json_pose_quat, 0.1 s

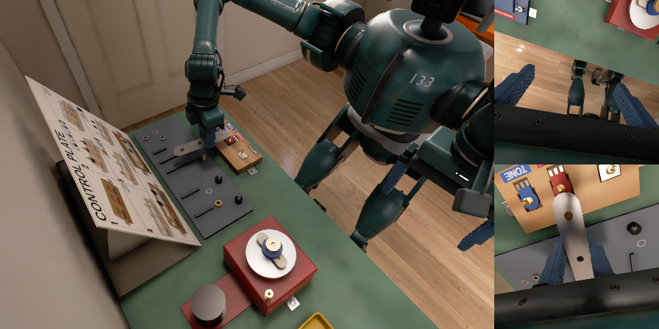R 437 -266 73, 1 0 -100, 21 98 0, 31. L 403 223 295, 0 0 -100, 0 -100 0, 110. Base. Camera 762 209 678, -45 -44 -78, -74 67 5
{"right": {"position": [0.437, -0.266, 0.073], "rotation": [0.004, 0.104, 0.995, -0.002], "gripper": 0.031}, "left": {"position": [0.403, 0.223, 0.295], "rotation": [0.000, 1.000, 0.000, 0.000], "gripper": 0.110}, "base": [0.000, 0.000, 0.000]}

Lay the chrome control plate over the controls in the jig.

{"right": {"position": [0.413, -0.254, 0.075], "rotation": [0.003, 0.333, 0.943, -0.002], "gripper": 0.000}}
